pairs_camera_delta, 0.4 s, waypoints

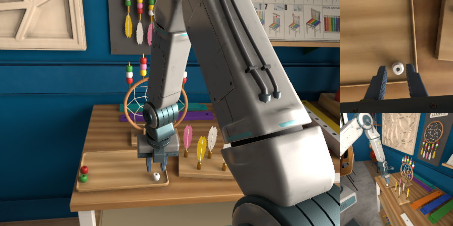R -42 160 824, -9 73 67, 99 -2 15, 30. Base. Camera 590, 5 -88 -48

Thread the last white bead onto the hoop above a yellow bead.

position x=+0 y=+28 z=+15 | base forward=+0 left=+0 turn_left=+0.0
